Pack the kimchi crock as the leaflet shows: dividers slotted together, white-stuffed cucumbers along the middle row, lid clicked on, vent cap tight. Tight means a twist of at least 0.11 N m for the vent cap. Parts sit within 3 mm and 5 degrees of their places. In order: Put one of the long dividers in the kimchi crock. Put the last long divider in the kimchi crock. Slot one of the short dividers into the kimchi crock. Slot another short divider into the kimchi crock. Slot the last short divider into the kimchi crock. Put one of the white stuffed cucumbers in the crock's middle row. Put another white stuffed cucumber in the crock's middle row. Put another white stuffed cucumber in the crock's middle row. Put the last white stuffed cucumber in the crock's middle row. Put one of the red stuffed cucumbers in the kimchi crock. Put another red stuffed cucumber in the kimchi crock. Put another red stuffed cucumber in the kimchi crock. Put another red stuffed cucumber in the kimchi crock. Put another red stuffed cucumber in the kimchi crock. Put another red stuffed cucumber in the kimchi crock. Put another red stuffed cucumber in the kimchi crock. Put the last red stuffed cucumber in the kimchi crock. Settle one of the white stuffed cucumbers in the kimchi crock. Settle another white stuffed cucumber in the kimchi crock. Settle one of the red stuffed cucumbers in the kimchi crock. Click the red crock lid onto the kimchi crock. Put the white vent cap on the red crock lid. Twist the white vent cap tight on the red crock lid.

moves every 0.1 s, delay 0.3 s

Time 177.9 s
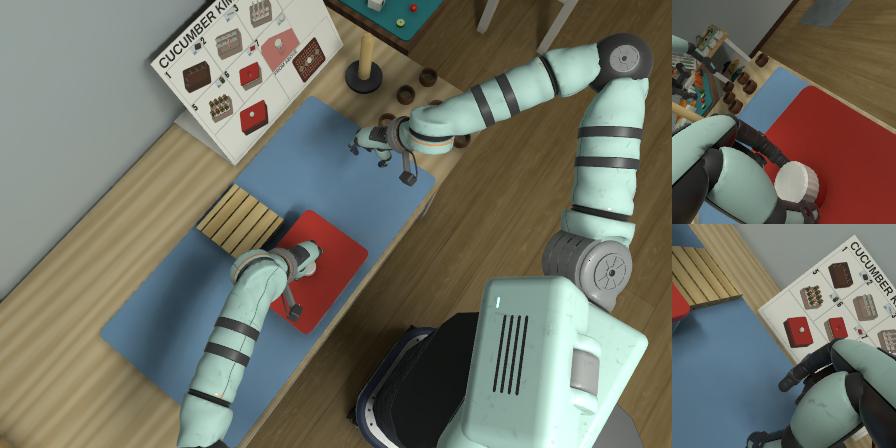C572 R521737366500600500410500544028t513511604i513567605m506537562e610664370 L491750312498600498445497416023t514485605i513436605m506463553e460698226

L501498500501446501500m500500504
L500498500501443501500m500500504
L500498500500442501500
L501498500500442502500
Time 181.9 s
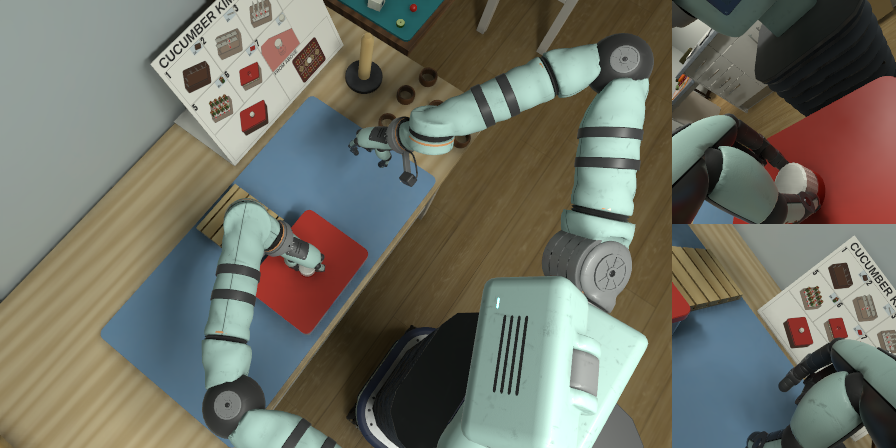C572 R521737365500600500410500544028t513511604i513567605m506537562e610664369 L491750312500600500402500519016t518479604i512440605m506462553e468703247

L500499499500463500500t501501500i500498500
L500499498500455500500t501501500i500498500
L501498498501453500500t501502500i500497500
L501498498501452500500t497504500i500496500m500501504
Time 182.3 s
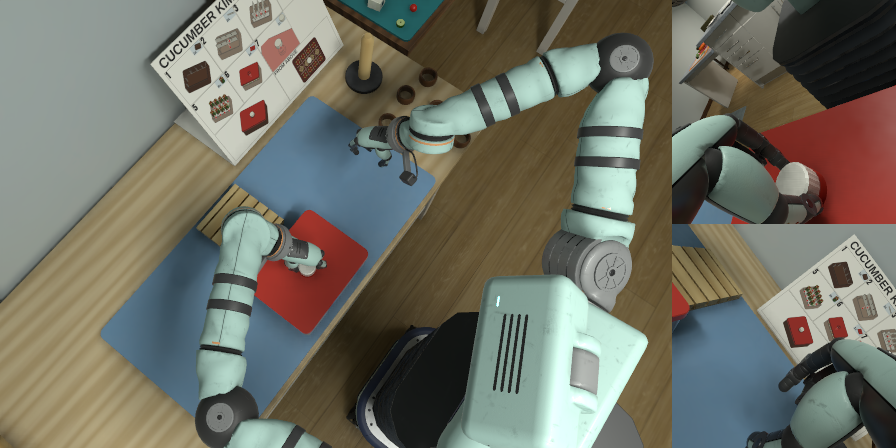C572 R521737366500600500410500544028t513511604i513567605m506537562e610664369 L491750313499600499400499493019t519482605i512439606m506462553e466703243

L500498499501451500500t495503500i500498500m500502506
L500498499501452500500t495502500i501500500m500502506
L501498499501452499500t496501500m499500505
L502498499502465499500t498500500m499500504
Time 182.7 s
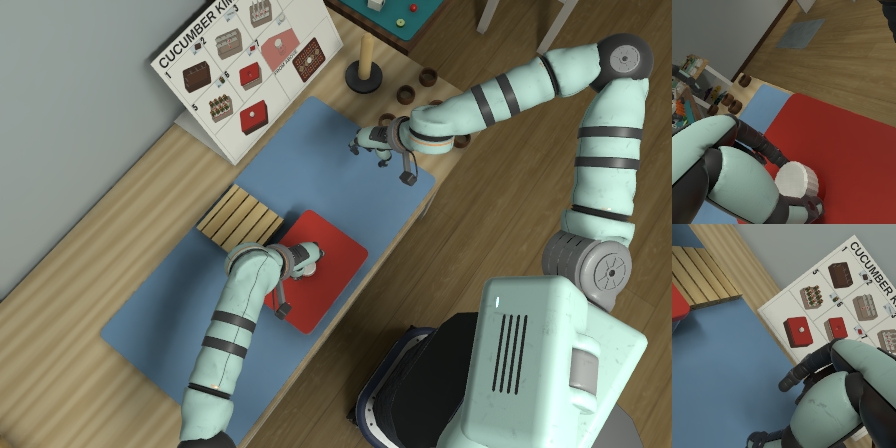C572 R521737366500600500410500544028t513511604i513567605m506537562e610664369 L491750312499600499423498436022t519484605i512436606m506462553e460701228

L501498499502484500500
Lt499500500m500500502
hold
L501498499
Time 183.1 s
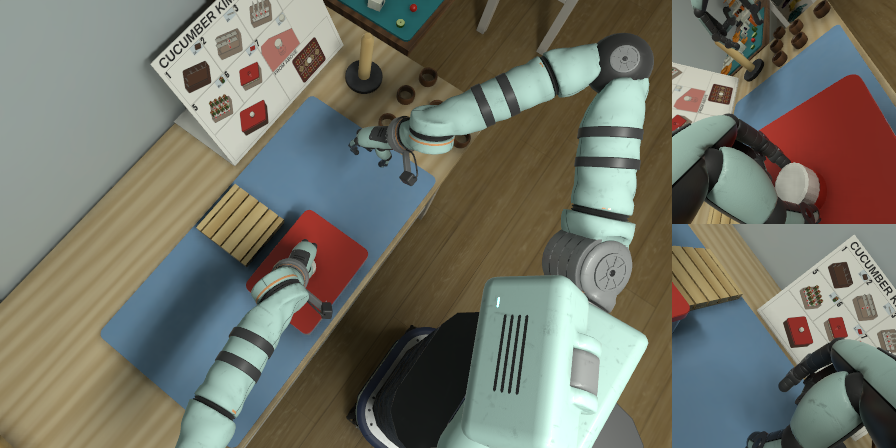C572 R521737366500600500410500544028t513511604i513567605m506537562e610664369 L491750312500600499478499402024t514486605i513435606m505464560e459690223

hold
L501499499500502500500t500496500i500504500
L501499498500509500500t500495500i500506500
L501499498500518500500t500494500
L500499499499530500500t500495500i500506500
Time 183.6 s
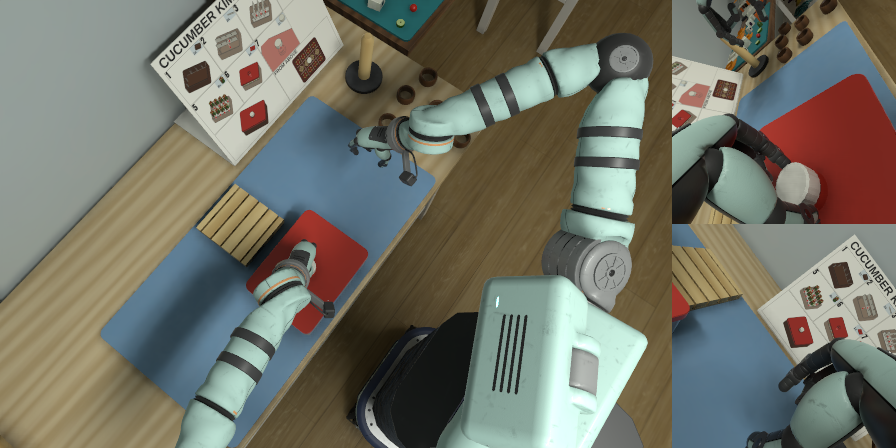C572 R521737366500600500410500544028t513511604i513567605m506537562e610664369 L491750313500600500482500402024t513486605i513435606m505464562e459690223

L500499499499540500500t500495499i501507499
L501498499500543499500t500488497i502515496m500500498
L501498499501542499500t499480494i503523493m500500497
L501498499501541500500t499479493i503523492
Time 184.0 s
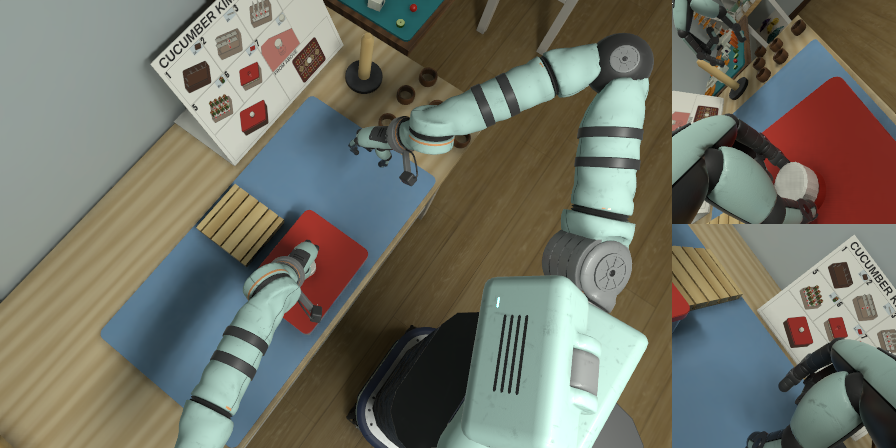C572 R521737366500600500410500544028t513511604i513567605m506537562e610664369 L491750312499600499456499410018t513482605i513439606m505464562e459693223

L501498499500537500500t497478493i504523492m500500497
L501498499500522500500t493479493i504524492m500500497
hold
Lt490480494m500500497
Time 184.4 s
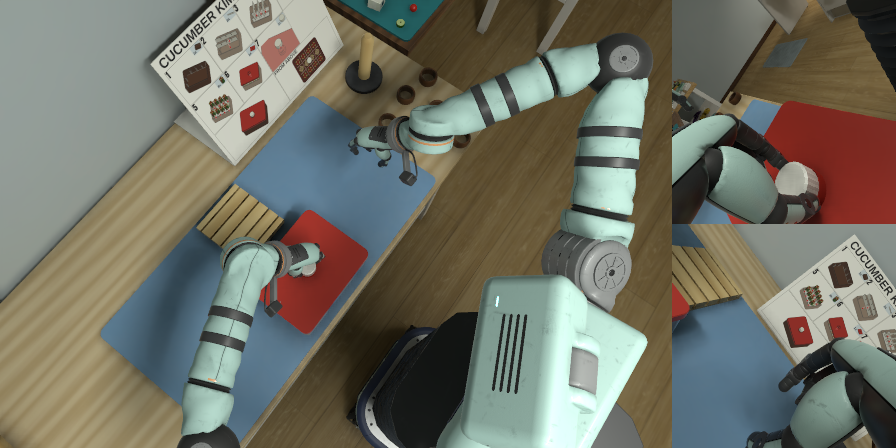C572 R521737366500600500410500544028t513511604i513567605m506537562e610664369 L491750312500600500411500454015t519480604i512440605m505464560e461702232

L500498500
L500499499500500500500t489480493m500500497
hold
hold
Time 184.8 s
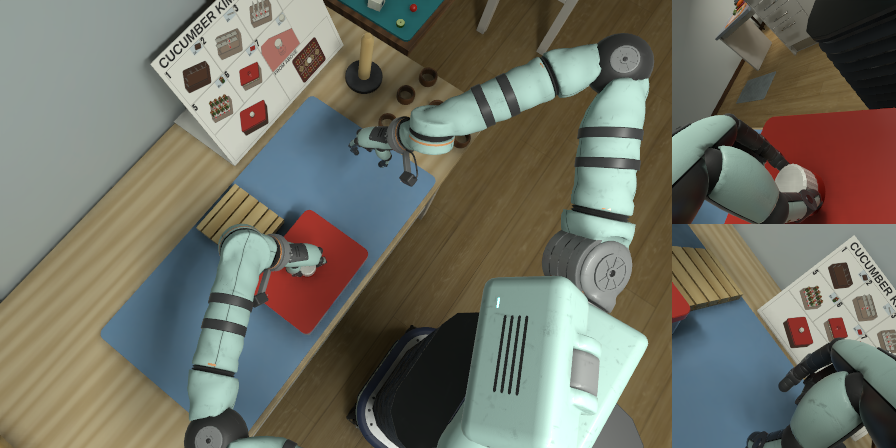C572 R521737366500600500410500544028t513511604i513567605m506537562e610664369 L491750312501600500404501472014t520479604i512441605m505464556e463703236

Lt488480493m500499499
Lt493484495i503519494
Lt496494499i501507499
Lt501500500i500499500m500501501
Lt500501500i500499500
Lt499502500i500498500
Lt498502500i500498500
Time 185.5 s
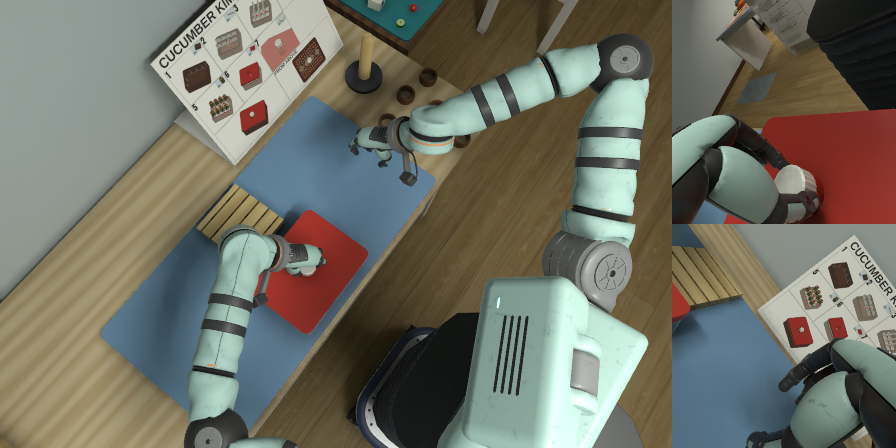C572 R521737366500600500410500544028t513511604i513567605m506537562e610664369 L491750312501600500404501472015t519480604i512441605m505463553e463704236

Lt497505500i500496500m500500501
Lt495510500i501492500m500500504
Lt494509500i501494500m500500505
Lt495505500m500500505
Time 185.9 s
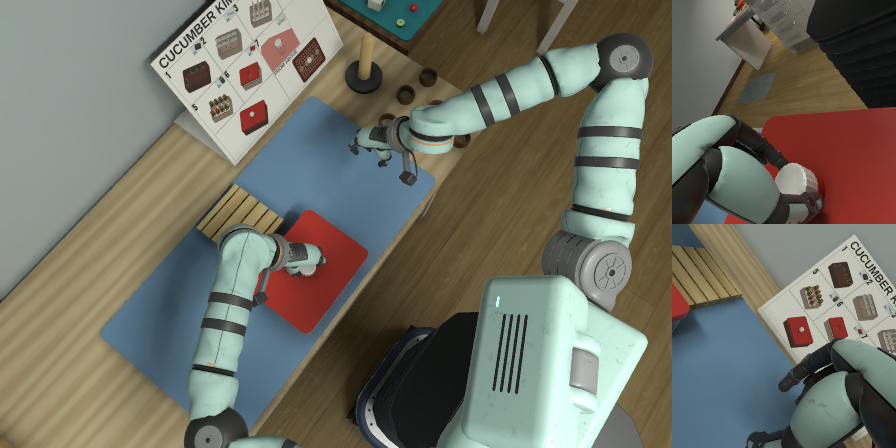C572 R521737366500600500410500544028t513511604i513567605m506537562e610664369 L491750312501600500404501472018t520482604i512438605m505464554e463704236

Lm500499504
Lm500499503
hold
Lt499500500
